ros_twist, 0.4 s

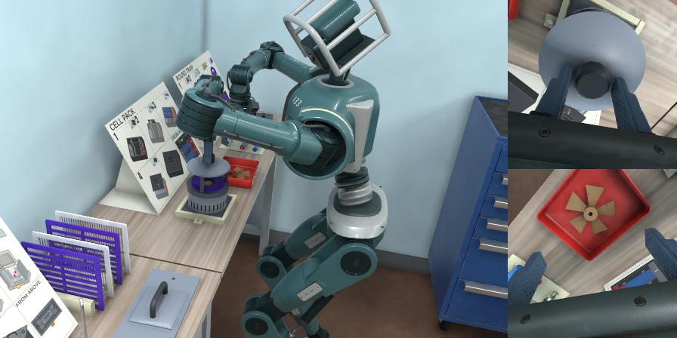R 321 -133 148, 0 1 -100, 51 86 0, 110. L 355 97 177, -1 1 -100, -19 98 1, 45. Base. Camera 13 1313 807, 15 -87 -47, -98 -20 7

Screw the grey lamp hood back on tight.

right_twist: {linear: {x: 0.000, y: 0.000, z: 0.000}, angular: {x: 0.00, y: 0.00, z: 0.00}}
right_gripper: {position: 0.110}
left_twist: {linear: {x: -0.001, y: 0.000, z: 0.000}, angular: {x: 0.00, y: 0.00, z: 0.07}}
left_gripper: {position: 0.005}
cmd_vel: {linear: {x: 0.000, y: 0.000}, angular: {z: 0.000}}
